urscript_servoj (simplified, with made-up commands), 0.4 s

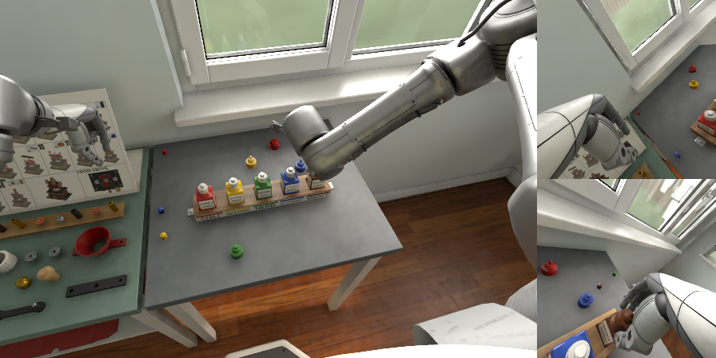R joints 87 55 -116 125 53 -85 155, 573 -262 107, -1 0 -100, 53 -85 0, 39, tips 14 22 134, 27 76 135, 7 78 135, -11 46 62. L joints 107 76 -125 130 41 -40 90, 598 241 250, 0 0 -100, -98 21 0, 13, tips 15 -30 134, 16 -71 135, 7 -47 80, -11 -44 71. Torso joints 714. Base. Head -13 51. Camera 130 -17 656, 61 -14 -78, -23 -97 0
right: servoj([1.5271, 0.9675, -2.0219, 2.1792, 0.9304, -1.4808, 2.7134])
right: rq_move(159)
right: set_thumb([0.014, 0.022, 0.134])
right: set_index([0.027, 0.076, 0.135])
right: set_middle([0.007, 0.078, 0.135])
right: set_ring([-0.011, 0.046, 0.062])
left: servoj([1.8651, 1.3306, -2.1813, 2.2754, 0.7229, -0.7052, 1.5629])
left: rq_move(224)
left: set_thumb([0.015, -0.030, 0.134])
left: set_index([0.016, -0.071, 0.135])
left: set_middle([0.007, -0.047, 0.080])
left: set_ring([-0.011, -0.044, 0.071])
set_torso([0.714])
set_base([0.000, 0.000, 0.0000])
set_head([-0.2285, 0.8903])

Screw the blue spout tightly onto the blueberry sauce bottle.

right: servoj([1.5712, 0.9920, -2.0103, 2.2109, 0.9707, -1.4942, 2.6983])
right: rq_move(148)
right: set_thumb([0.014, 0.020, 0.134])
right: set_index([0.025, 0.080, 0.135])
right: set_middle([0.007, 0.080, 0.135])
right: set_ring([-0.011, 0.044, 0.071])
left: servoj([1.8642, 1.3314, -2.1812, 2.2763, 0.7210, -0.7055, 1.5638])
left: set_index([0.017, -0.070, 0.136])
left: set_ring([-0.011, -0.044, 0.070])
set_base([0.000, 0.000, 0.0003])
